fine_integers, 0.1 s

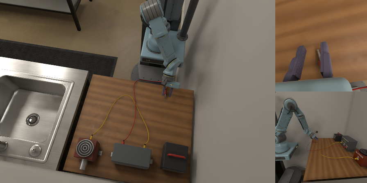R 511 89 57, 73 -5 -68, -7 -100 1, 30. Base. Camera 1028 -11 1129, -42 -5 -90, -17 99 2
51096,8908,5728,28465,-935,12473,3047,0,0,0

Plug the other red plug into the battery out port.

51087,8922,5730,28429,-1056,12463,3047,13,-1,0
